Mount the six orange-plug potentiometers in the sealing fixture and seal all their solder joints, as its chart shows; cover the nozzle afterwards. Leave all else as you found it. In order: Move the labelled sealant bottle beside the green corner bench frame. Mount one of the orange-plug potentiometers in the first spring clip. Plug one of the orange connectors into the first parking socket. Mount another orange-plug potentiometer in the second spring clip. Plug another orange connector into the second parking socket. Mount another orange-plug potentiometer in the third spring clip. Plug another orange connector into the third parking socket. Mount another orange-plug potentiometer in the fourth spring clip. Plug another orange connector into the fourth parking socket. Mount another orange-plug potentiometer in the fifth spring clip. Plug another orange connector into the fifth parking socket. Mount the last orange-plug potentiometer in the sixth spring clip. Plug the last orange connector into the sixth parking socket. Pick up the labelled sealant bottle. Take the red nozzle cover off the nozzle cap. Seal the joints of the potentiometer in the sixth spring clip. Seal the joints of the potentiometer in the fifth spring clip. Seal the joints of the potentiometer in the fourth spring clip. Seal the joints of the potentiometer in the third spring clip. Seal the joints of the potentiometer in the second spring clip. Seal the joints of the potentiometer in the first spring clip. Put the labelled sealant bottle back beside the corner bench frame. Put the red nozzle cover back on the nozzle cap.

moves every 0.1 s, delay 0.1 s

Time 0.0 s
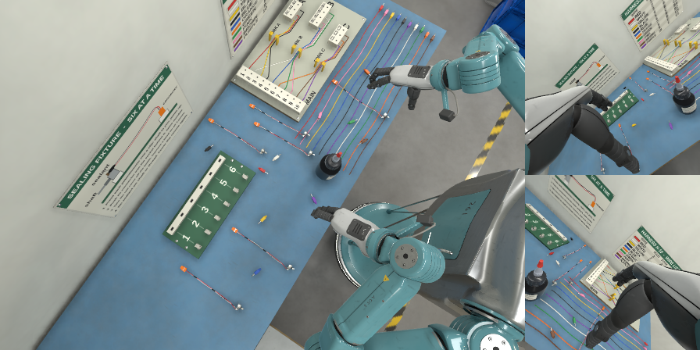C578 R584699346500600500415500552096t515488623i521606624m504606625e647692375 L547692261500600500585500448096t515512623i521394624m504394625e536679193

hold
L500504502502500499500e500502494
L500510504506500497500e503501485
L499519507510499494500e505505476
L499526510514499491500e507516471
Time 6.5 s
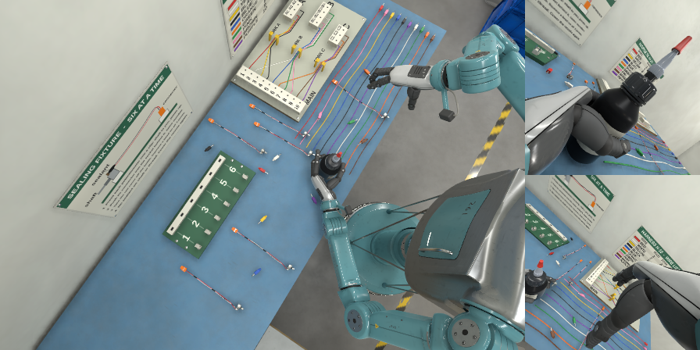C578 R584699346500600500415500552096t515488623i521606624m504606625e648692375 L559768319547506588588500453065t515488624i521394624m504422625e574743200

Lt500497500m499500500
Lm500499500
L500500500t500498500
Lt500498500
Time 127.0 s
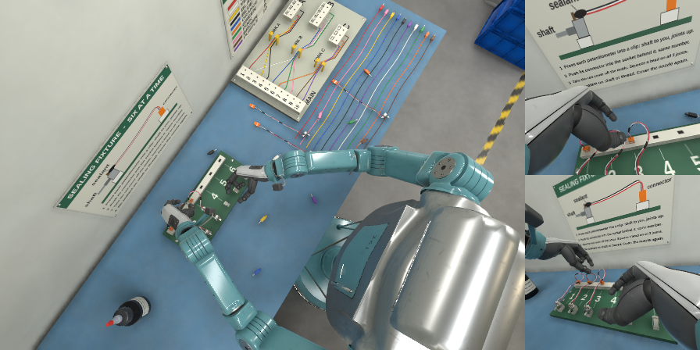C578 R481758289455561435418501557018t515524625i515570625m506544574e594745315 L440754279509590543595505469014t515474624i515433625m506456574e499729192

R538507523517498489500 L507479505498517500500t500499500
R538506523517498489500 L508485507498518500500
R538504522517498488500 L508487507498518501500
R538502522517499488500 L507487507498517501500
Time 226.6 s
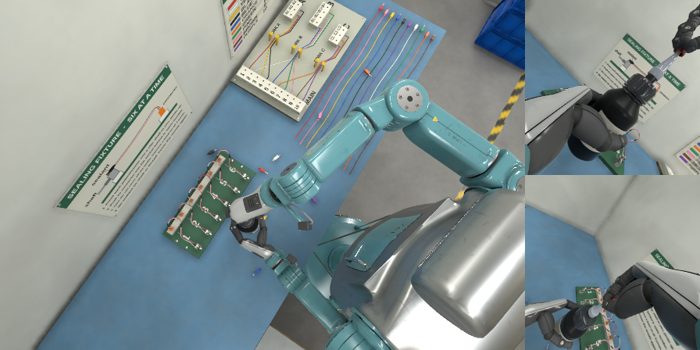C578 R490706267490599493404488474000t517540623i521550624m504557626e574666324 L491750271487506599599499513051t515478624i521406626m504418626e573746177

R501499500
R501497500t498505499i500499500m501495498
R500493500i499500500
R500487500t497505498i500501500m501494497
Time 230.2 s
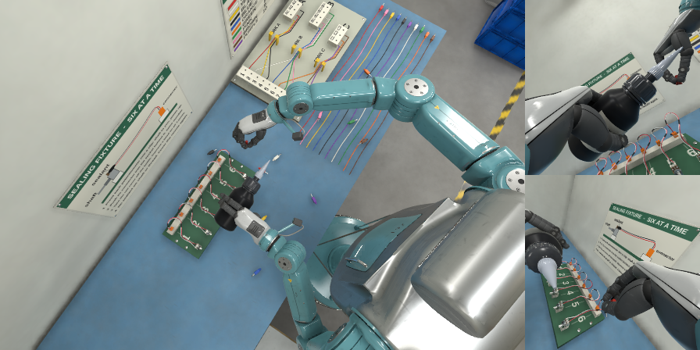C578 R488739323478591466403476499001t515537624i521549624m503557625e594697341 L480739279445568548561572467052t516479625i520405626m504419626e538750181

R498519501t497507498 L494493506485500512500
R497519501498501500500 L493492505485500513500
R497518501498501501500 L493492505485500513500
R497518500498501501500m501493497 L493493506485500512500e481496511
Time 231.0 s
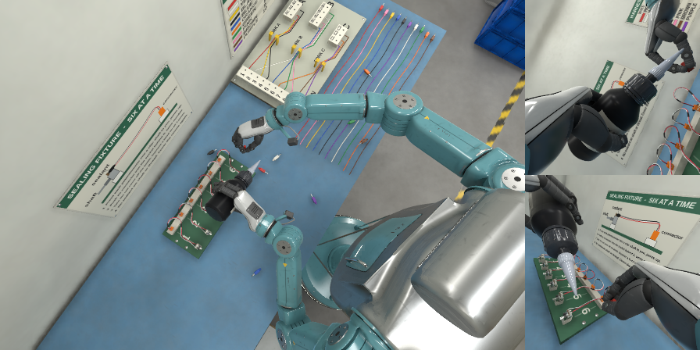C578 R486754324474589462404474504001t515537624i521549624m504557626e591707334 L473733282422559519535567435050t515478624i522407626m504419626e523748190

R497518500498502501500 L493494505485500513500e485495509
R498519500 L493494505485500512500e486495509
R498518501498501501500 L493495506485500512500e487495509
R498518501498501501500 L493498506485499512500e488495507
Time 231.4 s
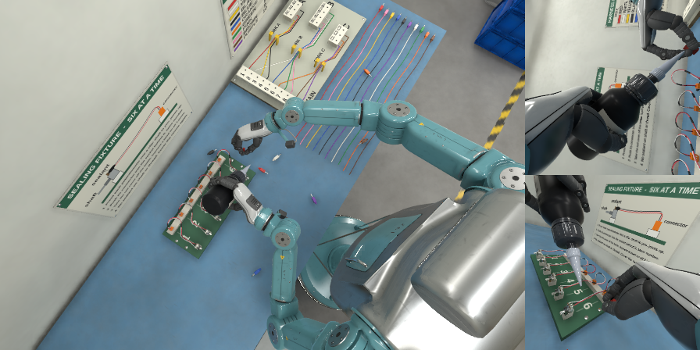C578 R485762324473588460404473507001t514537624i521549624m504557626e589712329 L469730284412547506524556421050t515477624i522407626m505419626e517746194

R498516501 L494503505487499511500
R499510500499501500500 L498511505492500506500t501484497i499507500m500508499
R499504500t498506498i499498499 L501517503497501502500
L502515502
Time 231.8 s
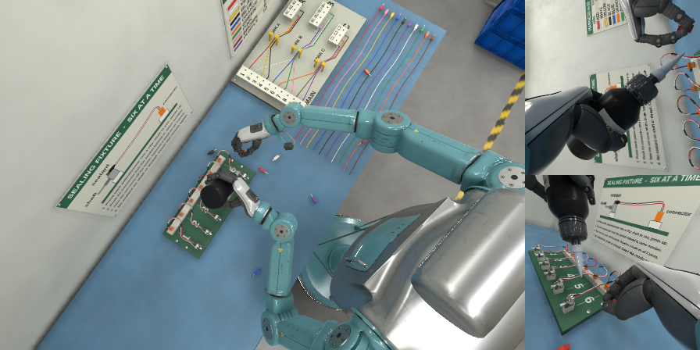C578 R484767324472587458404473508001t514537624i521549624m504557626e587714326 L467733286407536499518545413048t515477624i522409626m504420626e516745195

L501509501
L501503501
L501501500
hold
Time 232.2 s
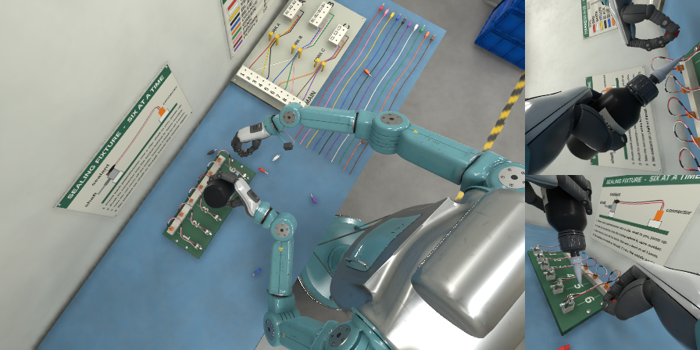C578 R484767324472587458404473509001t514537624i520549623m504557626e586714325 L467736286406535500517545413047t516477624i522410625m504420626e517746194

hold
L500499500
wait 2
L504501499t501478495i499508501m500509499
L509502498t501477494i499509501m500510498
L511503498t501475493i499511500m500512498
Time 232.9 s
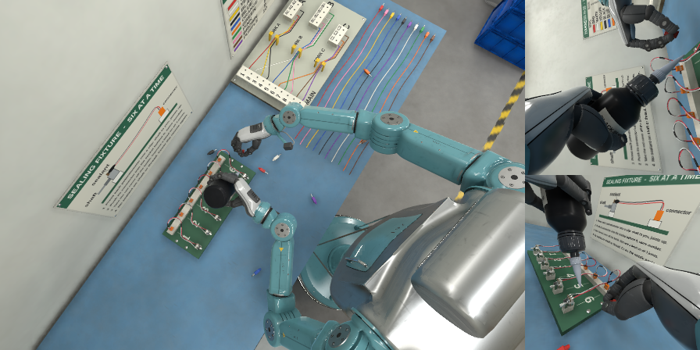C578 R484767324472587459404473509001t514537624i520549623m504557626e586714325 L468737286406535500518545413046t516476624i522410625m504420626e517746194

L510503498
L506502499
hold
L501499500
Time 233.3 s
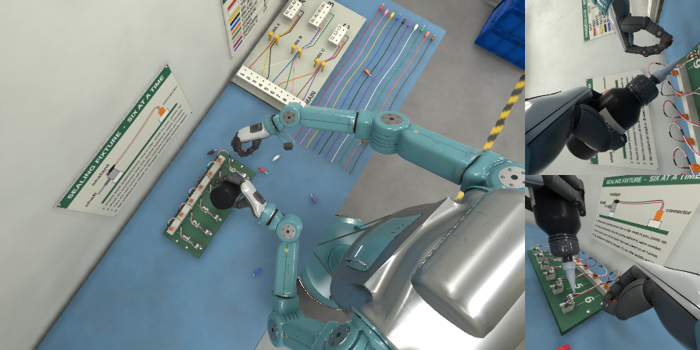C578 R484767324472587459404473509001t514537624i520549623m504557626e586714325 L471738285406535500517545413044t515476624i521413625m504422626e520747193

hold
hold
hold
hold
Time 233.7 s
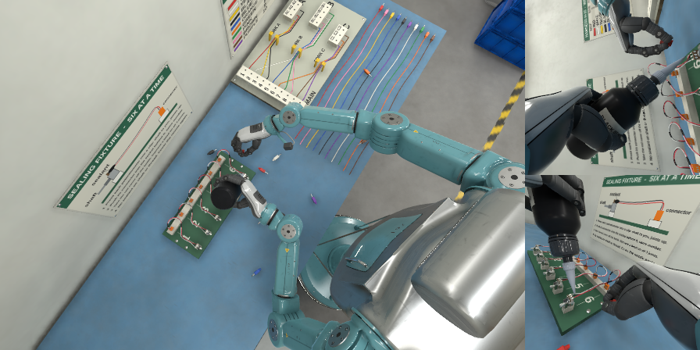C578 R484767324472587459404473509001t514537624i520549623m504557626e586714325 L471738285406535500517545413044t515476624i521413625m504422626e520747193

L503499499t503472491i499511500m500512497
L505499499t503471491i499512501
L505499499
hold
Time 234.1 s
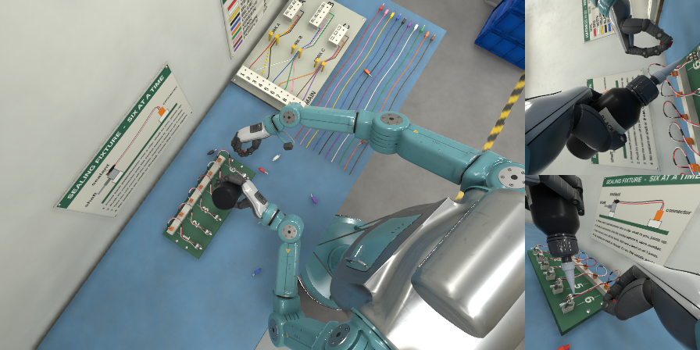C578 R484767324472587459404473509001t514537624i520549623m504557626e586714325 L473738285406535500517545413044t515476624i521413625m503422626e520747193

hold
hold
hold
hold
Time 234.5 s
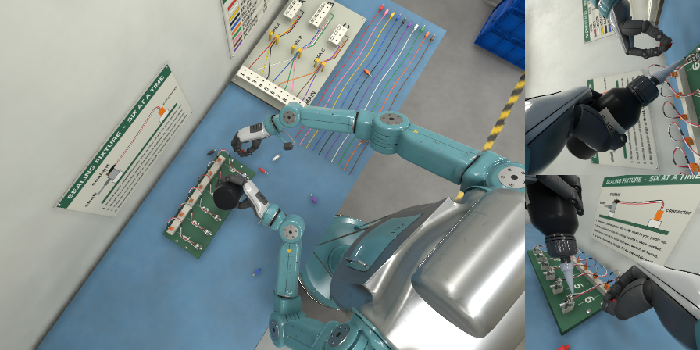C578 R484767324472587459404473509001t514537624i520549623m504557626e586714325 L473738285406535500517545413044t515476624i521412625m503422626e521747193

hold
L500501501
L501503501
hold
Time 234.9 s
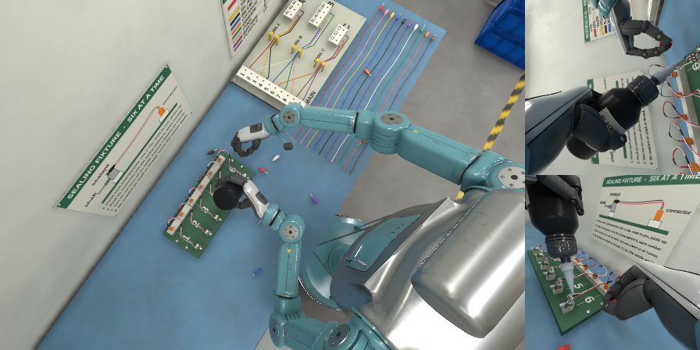C578 R484767324472587459404473509001t514537624i520549623m504557626e586714325 L473738285406535500518545413044t515476624i521412625m503422626e521747193

hold
hold
hold
hold
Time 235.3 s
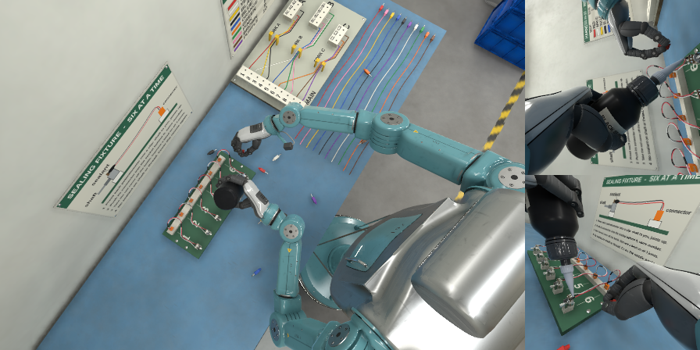C578 R484767324472587459404473509001t514537624i520549623m504557626e586714325 L473739285406535500517545413044t515476624i521412625m503422626e521747193

hold
hold
hold
hold
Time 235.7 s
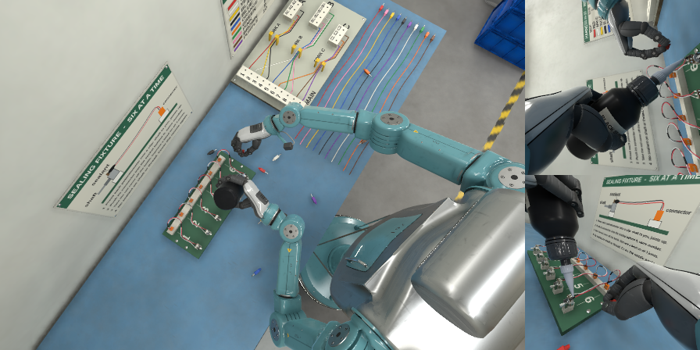C578 R484767324472587459404473509001t514537624i520549623m504557626e586714325 L473739285406535500517545413044t515476624i521412625m503422626e521747193

hold
hold
hold
hold
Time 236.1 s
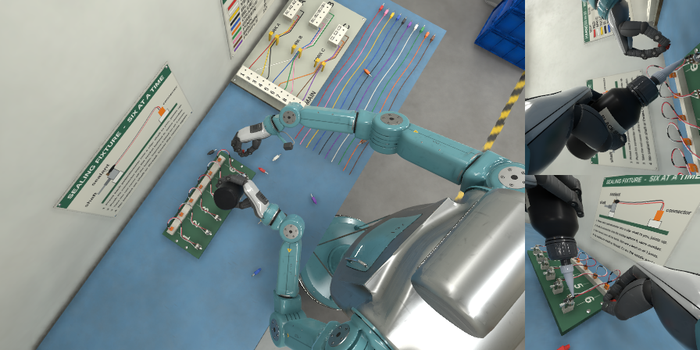C578 R484767324472587459404473509001t514537624i520549623m504557626e586714325 L473739285406535500517545413044t515476624i521412625m503422626e521747193

hold
hold
hold
Rt499506499
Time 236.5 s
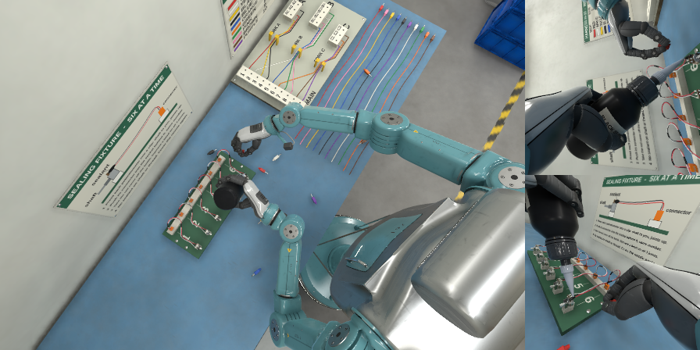C578 R484767324472587459404473509001t514537624i520549623m504557626e586714325 L473739285406535500517545413044t515476624i521412625m503422626e521747193

hold
Lt502472491i499513500m501512496
hold
hold
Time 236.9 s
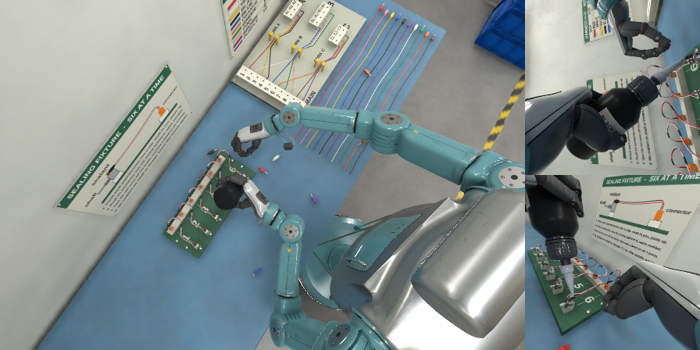C578 R484767324472587459404473509001t514537625i520548623m504557626e586714325 L473739285406535500517545413044t515476624i521413625m504423626e521747193

hold
hold
L499500498
L498500496
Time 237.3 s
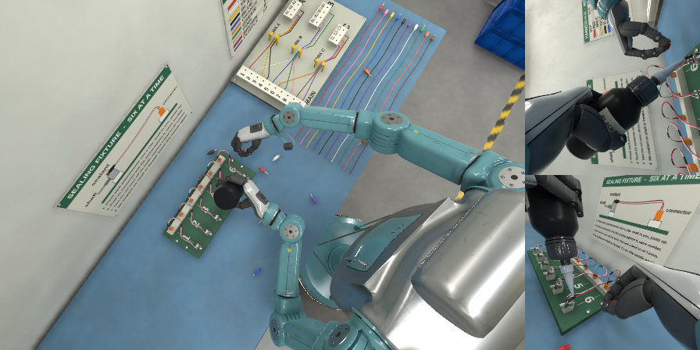C578 R484767324472587459404473509001t514537625i520548623m504557626e586714325 L473739285406535500517545413043t515476624i521413625m504423626e521747193

hold
hold
hold
hold
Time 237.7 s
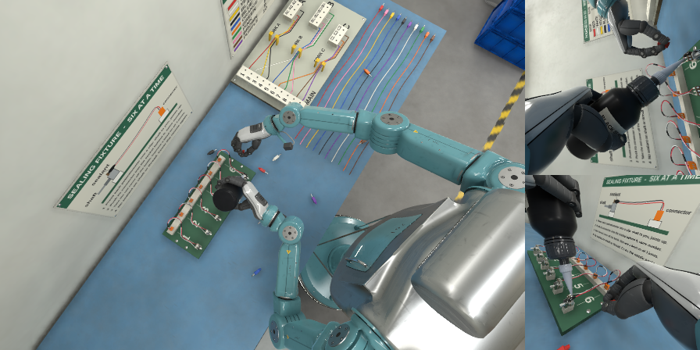C578 R484767324472587459404473509001t514537625i520548623m504557626e586714325 L473739284406535500517545413043t515476624i521413625m504423626e521747192

hold
hold
hold
hold
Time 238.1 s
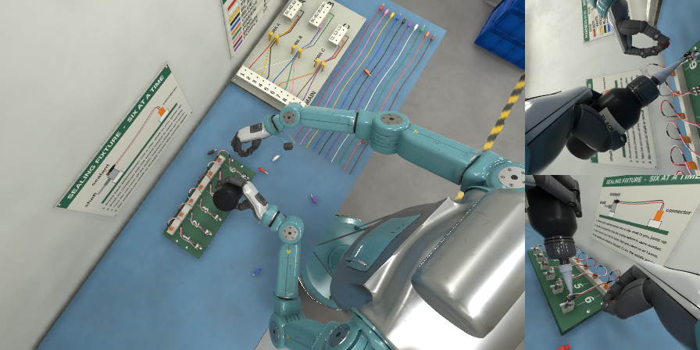C578 R484767324472587459404473509001t514537625i520548623m504557626e586714325 L473739284406535500517545413043t515476624i521413625m504423626e521747192

hold
hold
hold
hold
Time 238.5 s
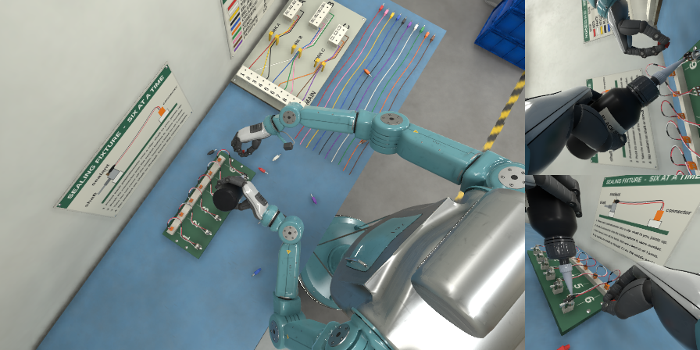C578 R484767324472587459404473509001t514537625i520548623m504557626e586714325 L473739284406535500517545413043t515476624i521413625m504423626e521747192

hold
hold
hold
hold
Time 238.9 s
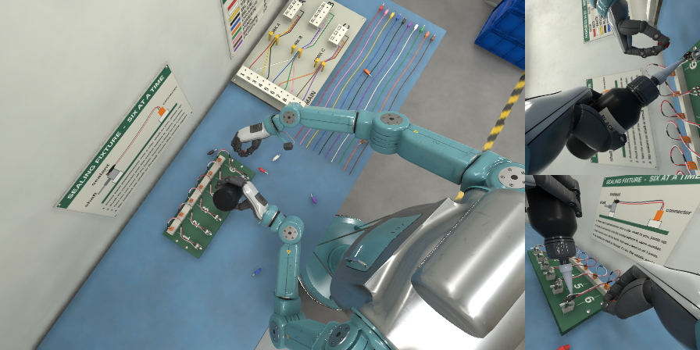C578 R484767324472587459404473509001t514537625i520548623m504557626e586714325 L473739284406535500517545413043t515476624i521413625m504423626e521747192

hold
hold
hold
hold
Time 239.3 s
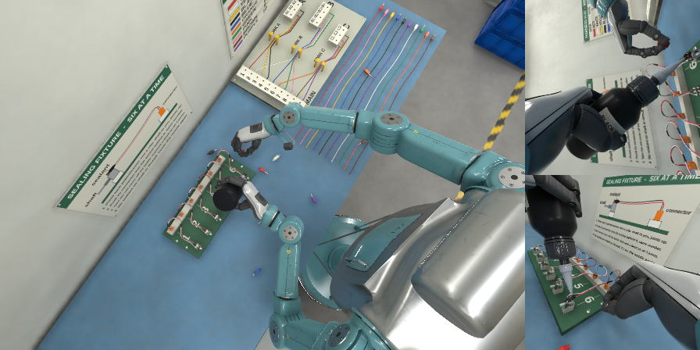C578 R484767324472587459404473509001t514537625i520548623m504557626e586714325 L473739284406535500517545413043t515476624i521413625m504423626e521747192

hold
hold
hold
hold
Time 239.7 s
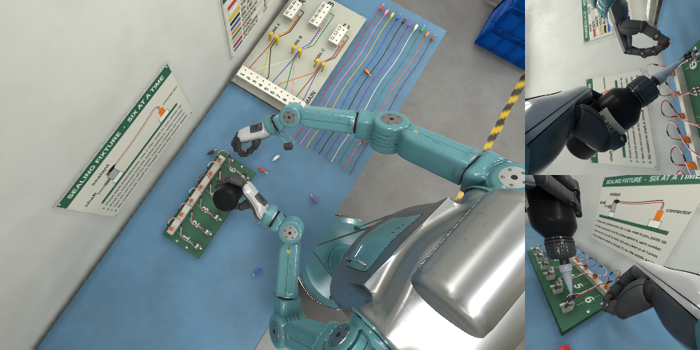C578 R484767324472587459404473509001t514537625i520548623m504557626e586714325 L473739284406535500517545413043t515476624i521413625m504423626e521747192

Rt499507497i501500500
hold
hold
hold
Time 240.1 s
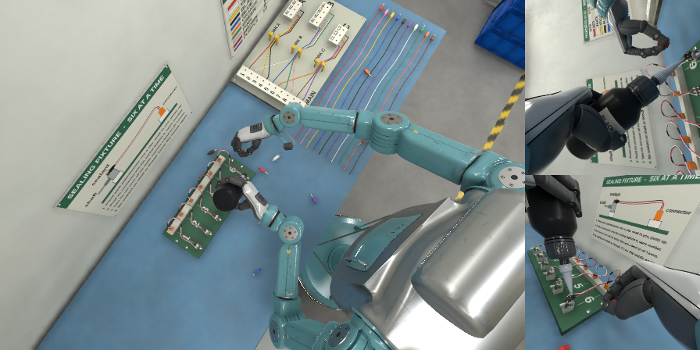C578 R484767324472587459404473509001t515537624i521549623m504557626e586714325 L473739284406535500517545413043t515476624i521413625m504423626e521747192

L499499498
L498498496
hold
hold
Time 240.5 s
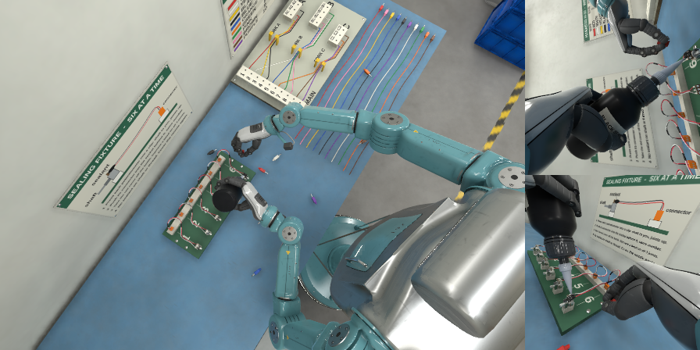C578 R484767324472587459404473509001t515537624i521549623m504557626e586714325 L472739283406535500518545413043t515476624i521413625m504423626e520747191

hold
hold
hold
hold
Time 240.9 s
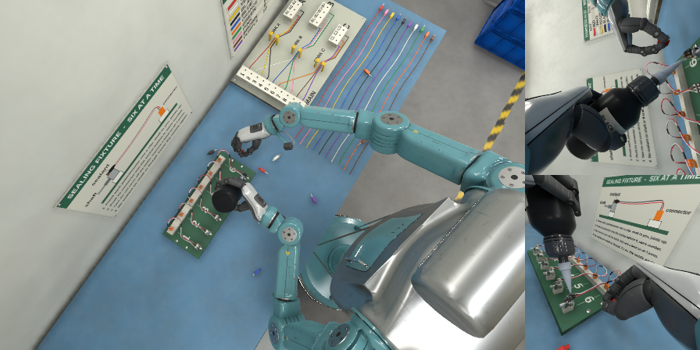C578 R484767324472587459404473509001t515537624i521549623m504557626e586714325 L472739283406535500517545413043t515476624i521413625m504423626e520747191

hold
hold
hold
hold
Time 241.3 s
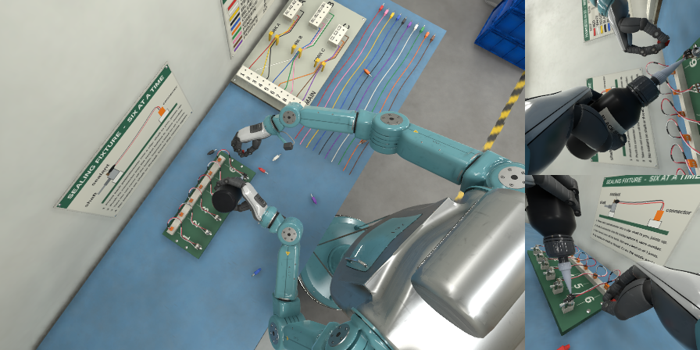C578 R484767324472587459404473509001t515537624i521549623m504557626e586714325 L472739283406535500517545413043t515476624i521413625m504423626e520747191

hold
hold
hold
hold
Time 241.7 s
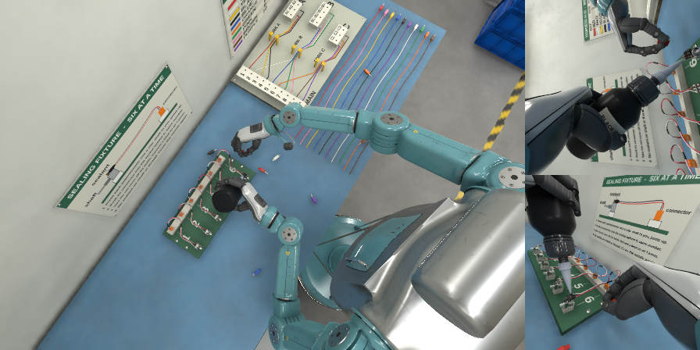C578 R484767324472587459404473509001t515537624i521549623m504557626e586714325 L472739283406535500517545413043t515476624i521413625m504423626e520747191

hold
Ri499499500
hold
hold
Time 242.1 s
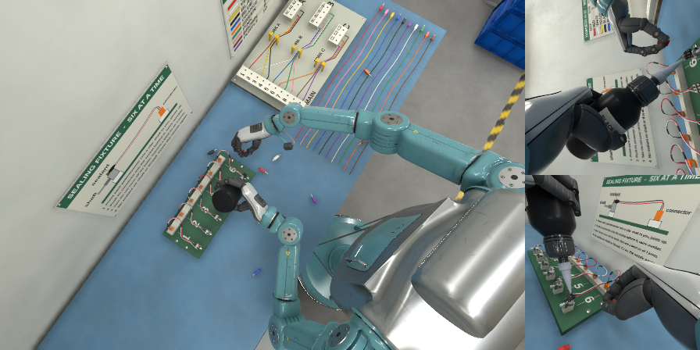C578 R484767324472587459404473509001t515537624i521549624m504557626e586714325 L472739283406535500517545413043t515476624i521413625m504423626e520747191

hold
hold
hold
hold
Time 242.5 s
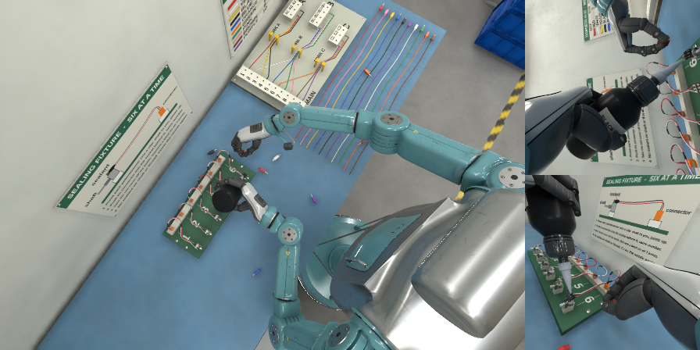C578 R484767324472587459404473509001t515537624i521549624m504557626e586714325 L472739283406535500517545413043t515476624i521413625m504423626e520747191

Rt499504499i500501500m501494498
hold
hold
L497495495
